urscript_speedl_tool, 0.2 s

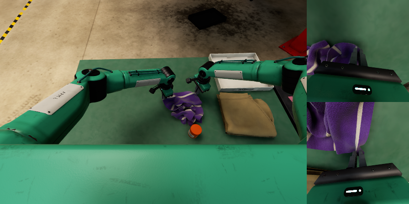R 283 772 516, 1 100 1, -39 -1 92, 8. L 67 774 478, 0 100 0, -41 0 91, 6. Base. Head 0 60. Camera 1603, 0 87 49, 100 0 0

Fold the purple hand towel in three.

speedl(in_tool([-0.002, 0.001, -0.024, 0.00, 0.00, 0.00]), a=5) # right
rq_move(243) # right
speedl(in_tool([0.002, 0.002, -0.024, 0.00, 0.00, 0.00]), a=5) # left
rq_move(238) # left
set_base([0.000, 0.000, 0.00])
set_head([0.00, 0.00])
